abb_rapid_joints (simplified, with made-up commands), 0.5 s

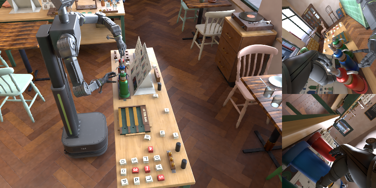R joints 14 37 -88 96 -100 -50 39, 368 -37 111, 100 -1 0, 1 100 0, 81, tips 13 -8 104, 18 87 105, 3 87 105, -11 87 102, -23 85 87. L joints 64 50 -76 121 69 -54 3, 436 66 284, 2 -2 -100, -41 91 -3, 28, tips 12 -19 105, 20 -60 105, 5 -59 105, -9 -34 50, -19 -34 45. Torso joints 865. Base. Camera 414 -1614 1312, 8 74 -66, 99 -12 -1
T_ROB_R: MoveAbsJ [14.2,36.5,-87.6,96.0,-99.9,-49.7,39.0], v10, fine, tool0;
T_ROB_R: g_MoveTo 80.6;
T_ROB_R: Set_thumb [12.7,-8.1,103.7];
T_ROB_R: Set_index [17.8,86.9,105.0];
T_ROB_R: Set_middle [3.3,87.2,105.0];
T_ROB_R: Set_ring [-10.7,87.4,102.3];
T_ROB_R: Set_little [-23.2,84.9,87.4];
T_ROB_L: MoveAbsJ [63.8,49.5,-76.3,120.8,69.5,-54.1,3.4], v10, fine, tool0;
T_ROB_L: g_MoveTo 27.8;
T_ROB_L: Set_thumb [12.2,-19.2,104.6];
T_ROB_L: Set_index [19.9,-60.1,105.3];
T_ROB_L: Set_middle [5.3,-59.1,105.2];
T_ROB_L: Set_ring [-8.7,-34.2,50.3];
T_ROB_L: Set_little [-18.5,-34.0,44.8];
Set_torso [864.6];
Set_base [0.0,0.0,0.0];

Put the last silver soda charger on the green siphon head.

T_ROB_R: Set_thumb [12.8,-8.8,103.9];
T_ROB_R: Set_index [17.8,87.3,104.9];
T_ROB_R: Set_middle [3.3,87.5,105.0];
T_ROB_R: Set_ring [-10.7,87.5,102.3];
T_ROB_R: Set_little [-23.5,86.3,86.3];
T_ROB_L: MoveAbsJ [65.6,49.8,-75.1,121.7,71.5,-55.9,3.9], v20, fine, tool0;
T_ROB_L: g_MoveTo 28.8;
T_ROB_L: Set_thumb [12.3,-18.8,104.9];
T_ROB_L: Set_index [19.9,-60.2,104.9];
T_ROB_L: Set_middle [5.3,-59.9,105.2];
T_ROB_L: Set_ring [-8.7,-33.8,54.3];
T_ROB_L: Set_little [-18.5,-33.6,48.4];
